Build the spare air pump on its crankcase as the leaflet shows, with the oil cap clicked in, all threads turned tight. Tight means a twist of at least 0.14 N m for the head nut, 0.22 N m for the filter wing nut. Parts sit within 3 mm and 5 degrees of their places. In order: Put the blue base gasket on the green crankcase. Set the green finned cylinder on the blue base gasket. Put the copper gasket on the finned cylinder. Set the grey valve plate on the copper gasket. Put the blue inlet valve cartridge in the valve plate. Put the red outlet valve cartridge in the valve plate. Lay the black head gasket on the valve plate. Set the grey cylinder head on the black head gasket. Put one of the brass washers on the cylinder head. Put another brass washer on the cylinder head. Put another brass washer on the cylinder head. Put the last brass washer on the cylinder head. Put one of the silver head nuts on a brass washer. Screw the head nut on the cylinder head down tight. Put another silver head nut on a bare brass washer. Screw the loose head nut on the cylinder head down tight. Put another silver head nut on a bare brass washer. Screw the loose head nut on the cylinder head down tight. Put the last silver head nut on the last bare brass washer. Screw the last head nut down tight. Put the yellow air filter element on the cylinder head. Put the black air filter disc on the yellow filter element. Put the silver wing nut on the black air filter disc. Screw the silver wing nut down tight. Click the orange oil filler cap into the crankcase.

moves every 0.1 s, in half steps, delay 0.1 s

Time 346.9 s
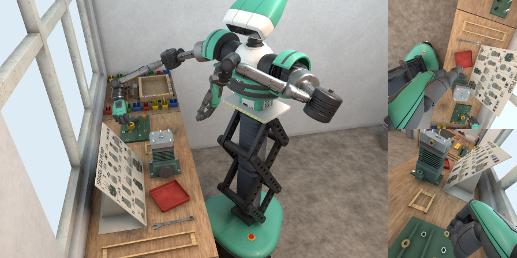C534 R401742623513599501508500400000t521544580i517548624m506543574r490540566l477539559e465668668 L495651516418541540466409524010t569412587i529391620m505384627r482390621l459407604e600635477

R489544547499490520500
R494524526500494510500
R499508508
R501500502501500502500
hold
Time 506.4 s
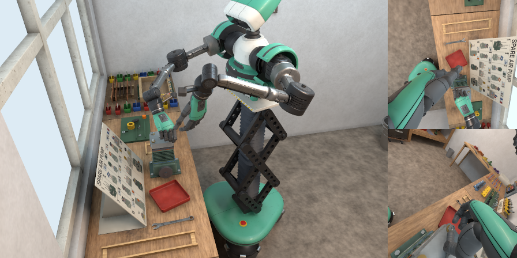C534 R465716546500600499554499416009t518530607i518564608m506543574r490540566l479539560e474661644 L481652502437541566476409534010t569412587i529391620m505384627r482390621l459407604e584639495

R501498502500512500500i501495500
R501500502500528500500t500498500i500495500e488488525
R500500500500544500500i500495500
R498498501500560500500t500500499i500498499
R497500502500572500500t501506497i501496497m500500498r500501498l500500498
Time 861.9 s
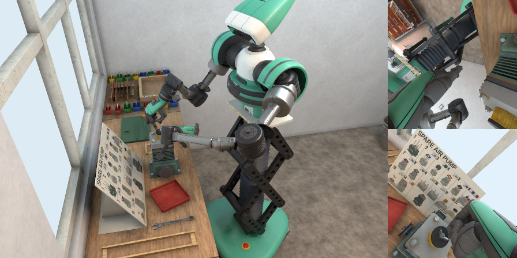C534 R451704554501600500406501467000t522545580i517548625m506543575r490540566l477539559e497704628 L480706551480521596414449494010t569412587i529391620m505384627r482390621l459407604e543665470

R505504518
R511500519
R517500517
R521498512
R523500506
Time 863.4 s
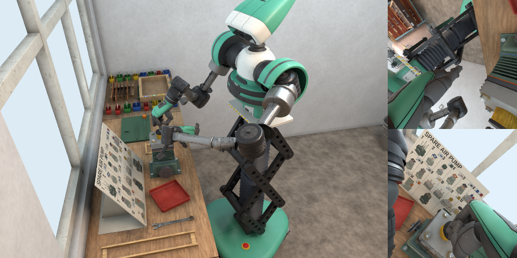C534 R458704551501600500406501467000t522544580i518543623m506543575r490540566l477539559e500706627 L480706551480521596414449494010t569412587i529391620m505384627r482390621l459407604e543665470

R473500499i499504501
R473500507i499505502
R474498515i498508503
R476498522i498512505
R479498522i498511504
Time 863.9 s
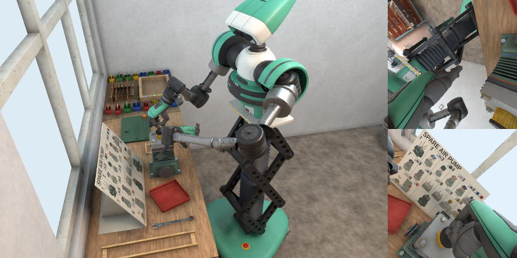C534 R453705551501600500406501466000t521543580i519540621m506543575r490540566l477539559e498705627 L480706551480521596414449493010t569412587i529391620m505384627r482390621l459407604e543665470

Ri498511504
R490496510t500501500i498512504
R494490502i497513504
R495476503i497513504
R496462508i497513504
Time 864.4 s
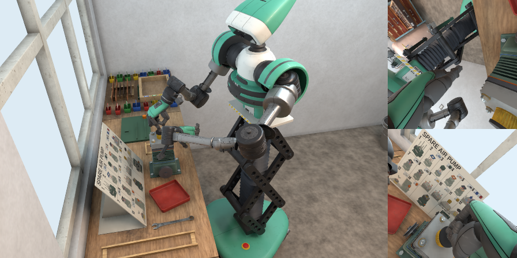C534 R454704551501600500406501466000t521543581i518543623m506543575r490540566l477539559e498705626 L480706551480521596414449494010t569412587i529391620m505384627r482390621l459407604e543665470

R501462516i497513504
R511472516i499504501
R511484512i501496499
R505494504i501494498
hold
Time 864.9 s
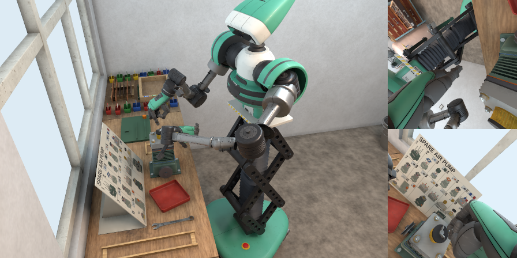C534 R455697554500600500406500467000t521544580i517550625m506543575r490540566l477539559e496703625 L480706551480521596414449494010t569412587i529391620m505384627r482390621l459407604e543665471

Ri500498499
hold
Rt499500508i499508503m500500504
Rt498492529i500528505m499504522
Rt495468543i501545503m499527543l501500500
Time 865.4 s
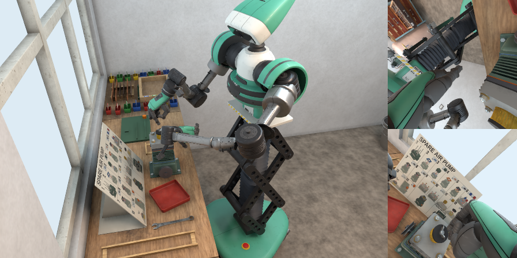C534 R455697554501600500406501467000t521544591i516558627m506543582r490540566l477539559e496703625 L480706551480521596414449494010t569412587i529391620m505384627r482390621l459407604e543665470

Rt495449533i506544498m500552544
Rt496454515i506532495m501556527l501500500
Rt498471500i505516496m501536507l501500500
Rm501517500
hold
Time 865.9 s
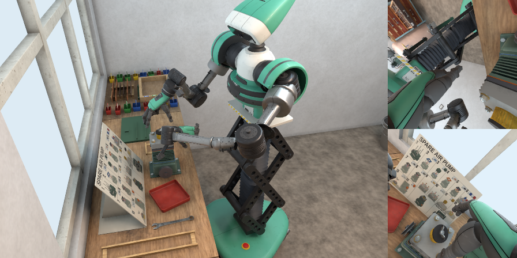C534 R455697554501600500406501467096t515490623i523605624m506603625r490540566l479539559e496703625 L480706551480521596414449494010t569412587i529391620m505384627r482390621l459407604e543665470

R500498500500498500500t500506501i501494501m500496500
R500498500500488500500t500512501i501488501m500488500
R500500500500476500500t500515501i500485501m500488500e495498521
R501500502500468500500t500512500i500488500m500488500
R501500502498466501500t500512500i500488500m500488500
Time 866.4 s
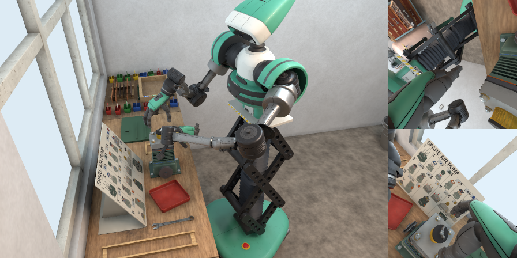C534 R455697554501600501410501456076t515502625i524592625m506593625r490541566l479539559e495703626 L480706551480521596414449493010t569412587i529391620m505384627r482390621l459407604e543665470

R500500500498464501500t500513500i500488500m500488500
R500500500500462500500t500513500i500488500m500488500
R498498501500464500500t500511500i500488500m500488500
R500500500499464498500t500509500i500495500m500489500
R500500500499464498500t500502500i500495500m500495500
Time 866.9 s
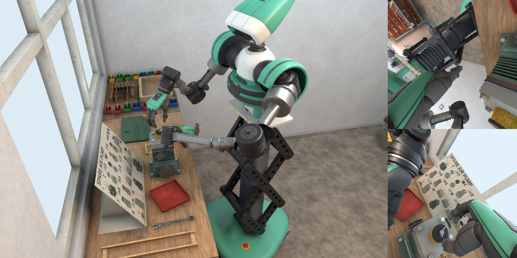C534 R455697554500600500430500429039t515520625i524573625m506574625r490541566l479539559e494702632 L480706551480521596414449494010t569412587i529391620m505384627r482390621l459407604e543665470

R500500500500462500500t500503500i500497500m500497500
R500498500498462501500t500503499m500498499
R500500500500464500500t501515496i499493498m500492497r500500498l500500498
R500500500500464500500t500503500i500498500m500498500r500499500l501500500
R500500500500464500500t501510498i499494499m500495499r500500498l500500499
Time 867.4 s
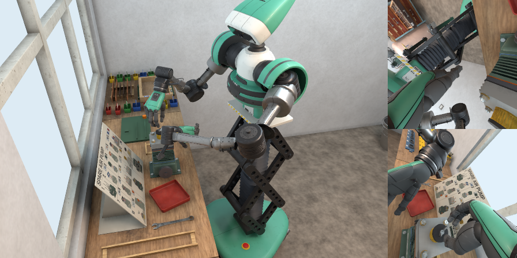C534 R455697554500600501462501408020t516531622i523566624m506566624r490540565l479539558e492700635 L480706551480521596414449494010t569412587i529391620m505384627r482390621l459407604e543665470

R500500500500464500500t499493502i501503501m500504502r500500501l500500501
R500500500499464498500t500494501l500500501
R498500501499464498500m500504501
R501500502500462500500
R501498502500462500500
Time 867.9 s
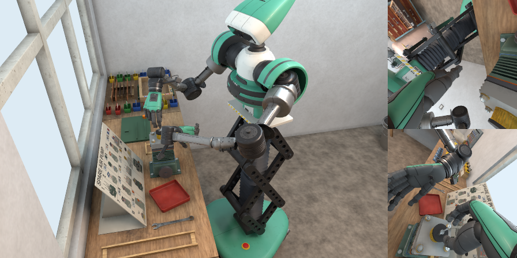C534 R455697554500600500491500400029t515525624i524569625m506569625r490540566l478539560e490698636 L480706551480521596414449494010t569412587i529391620m505384627r482390621l459407604e543665470

R500498500500464500500
R500500500500464500500
R500500500500464500500
R500500500500464500500
R502500499500464500500e483480493
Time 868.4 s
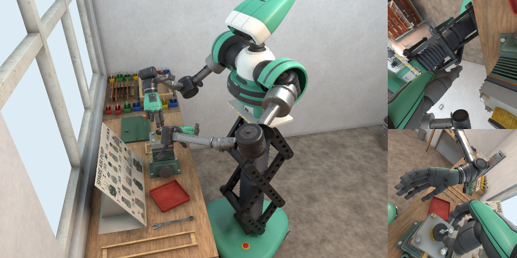C534 R454697554500600501525501403030t515524624i524569625m506569625r490540566l479539560e486694634 L480706551480521596414449494010t569412587i529391620m505384627r482390621l459407604e543665470

R502500499500462500500e477474502
R500500500500462500500e473468504
R500500500499464498500e473468504
R500498500499464498500e476466500
R500500500500464500500e476466497
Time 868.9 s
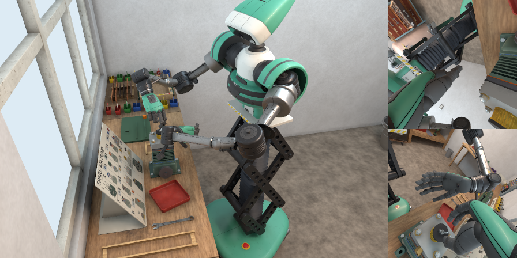C534 R455697554500600500560500420030t515524624i524569625m506569625r490540566l479539560e478685633 L480706551480521596414449494010t569412587i529391620m505384627r482390621l459407604e543665470

R500498500500464500500e479466495
R501500502500468500500e481468497
R500498500500476500500e484472499
R500500500500488500500
R500500500500496500500
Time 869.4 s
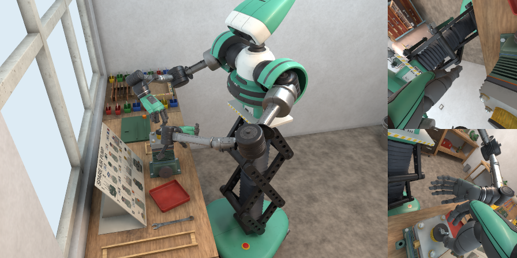C534 R454697554500600501577500437030t515524624i524569625m506569625r490540566l479539560e474678632 L480706551480521596414449493010t569412587i529391620m505384627r482390621l459407604e543665470

hold
hold
R503516500500490500500e498492504
R503530500500482500500e493486505
R501534502500486500500
